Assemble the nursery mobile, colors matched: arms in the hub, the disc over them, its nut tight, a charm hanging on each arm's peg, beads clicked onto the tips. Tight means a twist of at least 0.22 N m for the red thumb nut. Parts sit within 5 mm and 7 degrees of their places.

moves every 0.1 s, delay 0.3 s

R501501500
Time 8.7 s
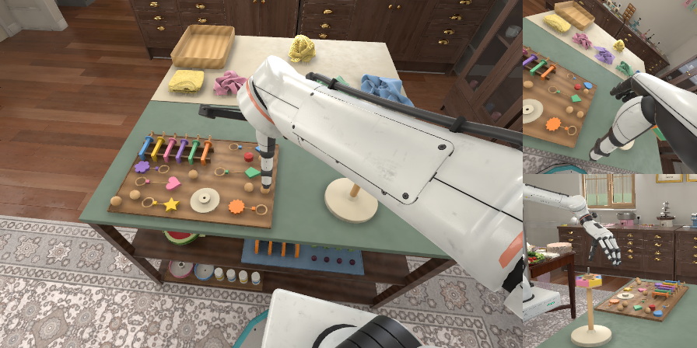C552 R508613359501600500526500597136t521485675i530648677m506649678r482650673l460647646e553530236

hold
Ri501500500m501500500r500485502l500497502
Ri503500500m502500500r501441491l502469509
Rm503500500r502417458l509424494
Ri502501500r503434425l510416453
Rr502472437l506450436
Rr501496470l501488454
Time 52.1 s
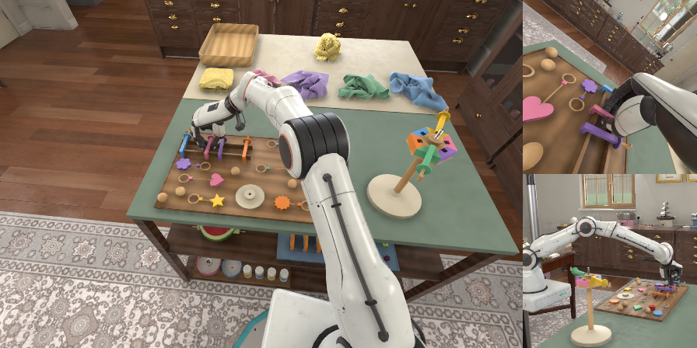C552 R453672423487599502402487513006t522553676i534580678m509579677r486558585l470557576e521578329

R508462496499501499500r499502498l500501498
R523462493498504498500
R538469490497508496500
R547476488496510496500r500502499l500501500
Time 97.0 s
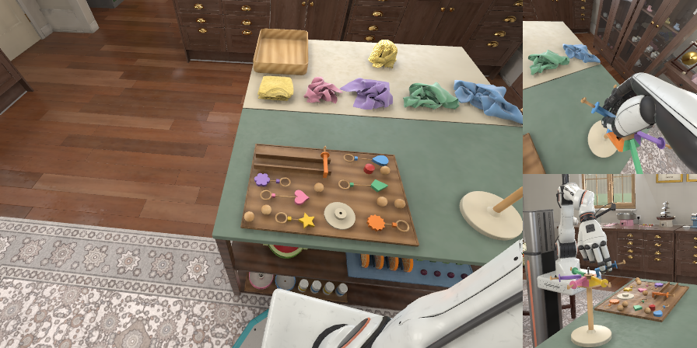C552 R676607367482597516592511538006t521554676i534580677m509581678r486561579l469560572e575538277

R501502498499500496500
R498503499498500493500
R494506500496499490500
R492508501495499487500t502525490m499488494
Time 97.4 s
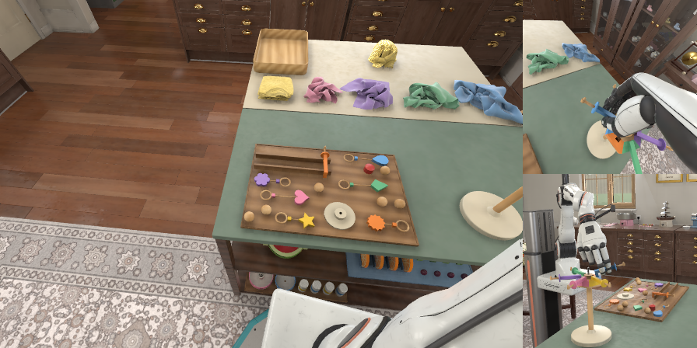C552 R677608366483597516592510538006t521554676i534580677m509581678r486561579l469560572e576538278

R491509501495499487500
R493507500497500491500t502529488i497485494m499486493
Rt503532486i497483493m498484492
Rt503534486i496482493m498483492
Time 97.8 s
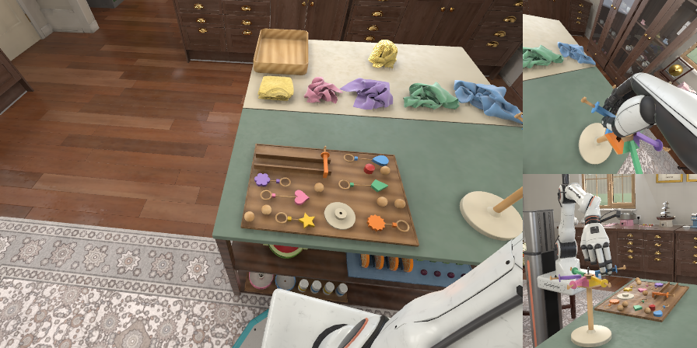C552 R676610367496599511592500539006t521554676i534580677m509581677r486561579l469560572e571536276

R499501499
hold
R498504498501500500500
R498507498502500499500
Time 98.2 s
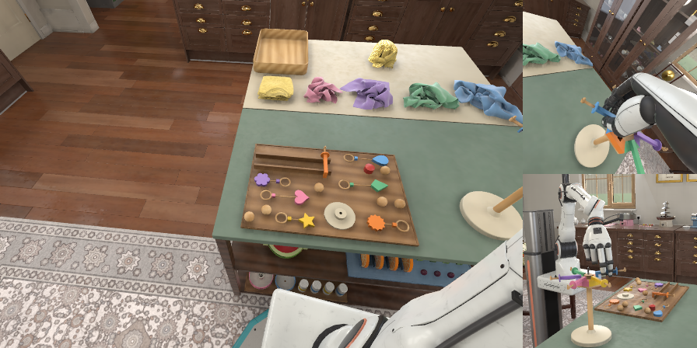C552 R675612367504600508592493539006t521554676i533580677m508581677r486561579l469560572e568535276

R498508497502500498500
R499508497502500498500
R499506498
hold
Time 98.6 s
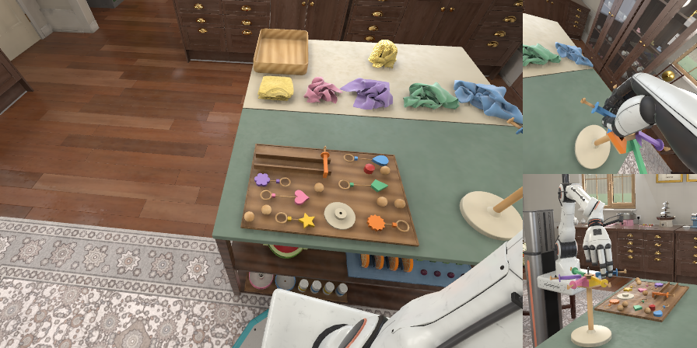C552 R675613367505599509592491539006t521554676i533581678m508581677r486561579l469560572e567535275

hold
Rt503525490i498486494m500487494
Rt501509497i499495498m500496498
Rt500499500i500501500m499500500
Ri500501500m499501500
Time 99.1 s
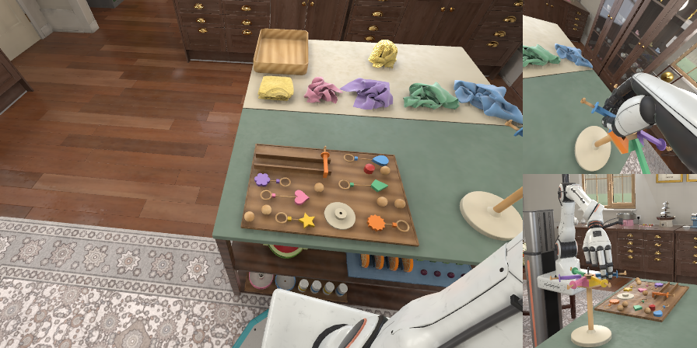C552 R675614367507599511591490539006t521554676i533581678m508581677r486561579l469560572e567534274

Rt500499500i500502500m500501500
Rt500498500i500502500m500502500
Rt500494500i500505500m500505500r500499502l500499502
Rt500493500i500504500m500507500
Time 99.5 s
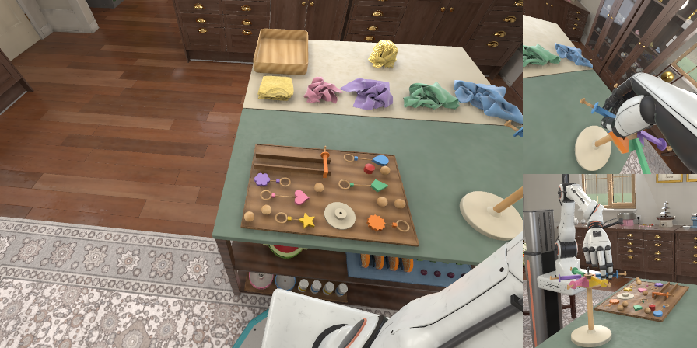C552 R675615367507599511591490539010t521552676i533582678m508583678r486561579l469560572e567534274

Rt500496500m501507500r500497508l501497507
Rr500498505l501499504
R499497499r500498509l501498507
R499485499m501501501r500499507l501499506
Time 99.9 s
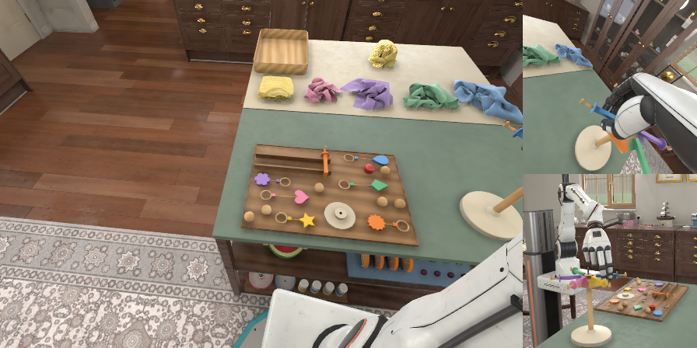C552 R675615367506599511591490539020t521547676i533587678m508587677r486560581l468559574e567534274

R499471499l501499505
R499465499m500497500r500500502
R499470499r500500501
R499482499m499497500
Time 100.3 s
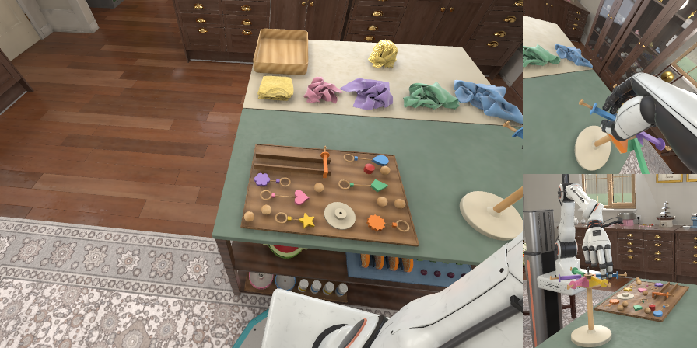C552 R675612367506599511591490539023t521545676i533588678m509592678r486557591l469556582e566534274

hold
hold
hold
hold
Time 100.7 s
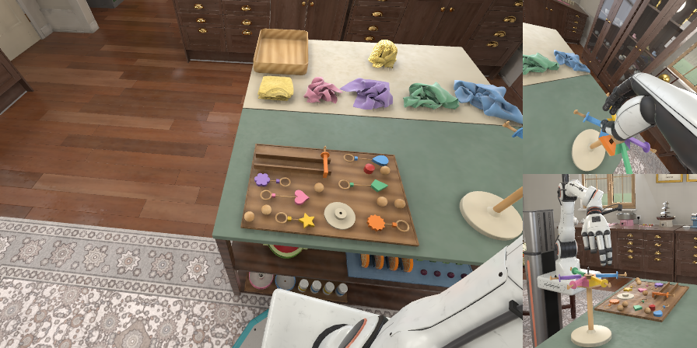C552 R675600367507599511592490539022t521545676i533588678m509589678r486557593l470556584e565533273

hold
R500500499
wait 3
R488494502499501500500m500499500
R475489506498503501500t501504499i500498499m500497499r500500498l501500499
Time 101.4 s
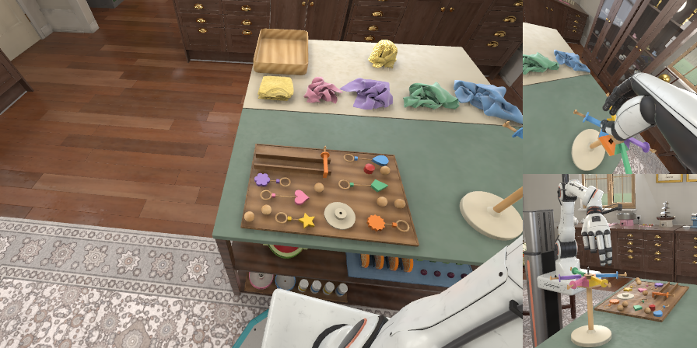C552 R675600367506599511591490539022t521545676i533588678m509588678r486557594l470556584e565533273

R458498511497505503500t501500500i501500500m500499500r500499500l501500500
R447513514496506504500t501504499i500498500m500498499r500500499l500500499
R442525516495506504500t501508498i499497499m500496498r500500496l500500496
R443529516495507504500t501509498i499495499l501501496
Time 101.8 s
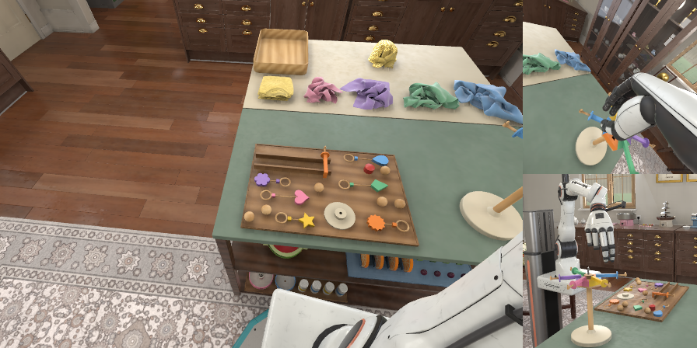C552 R668597369506599509593491536018t521547676i533587677m509586678r486557593l470556584e563533273

R444533516495507504500t499495502i501502501m500502501r500500503l500500502
R445535516495507504500m500504502r500500503l500500503
R446535515495507504500t499493502r500500503
R445535515495507503500i500501500r500500501l501500502
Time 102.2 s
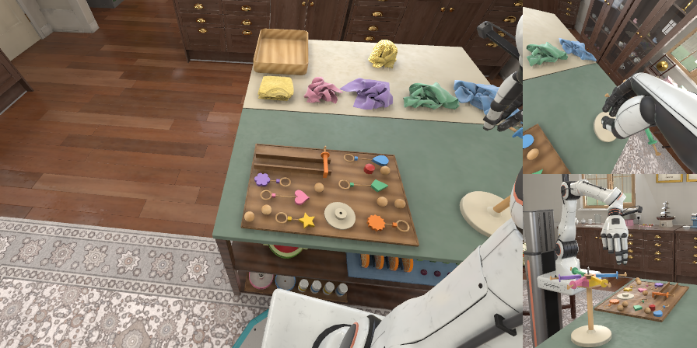C552 R644607376501600503596498527008t523554674i533583677m509583676r486557589l470556580e557532273

R444532515496507501500
R443530514497507500500
R441527513498507499500
R439525513499507498500
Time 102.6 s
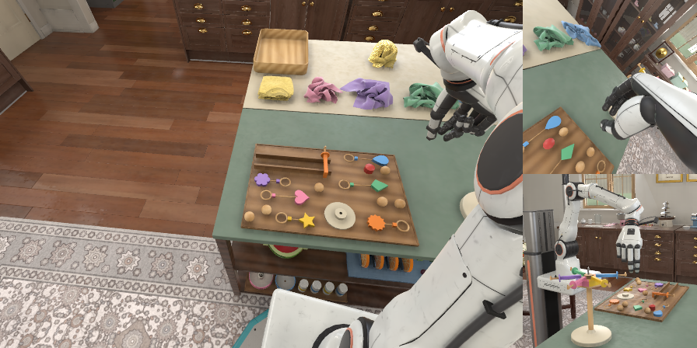C552 R620621383498600497599502516020t521546677i534587678m509587678r486557593l470556584e554533279

R439523511500507497500
R438522510500507497500
R438522510501506497500
R439523510501506497500
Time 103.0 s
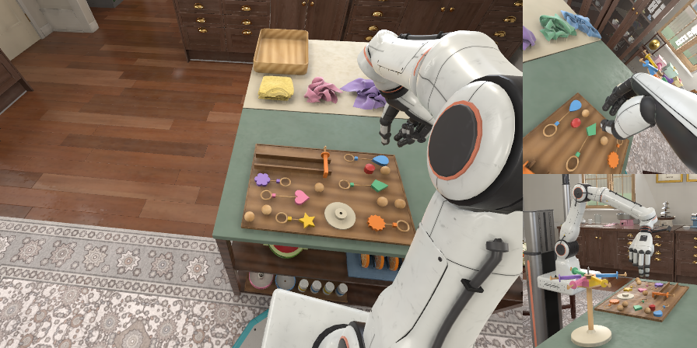C552 R595632390502600495600498505020t521546677i534587678m509587678r486557594l470556585e549535287

R441527510501506497500
R444530510502506497500
R455532508502505498500
R467532507501504499500
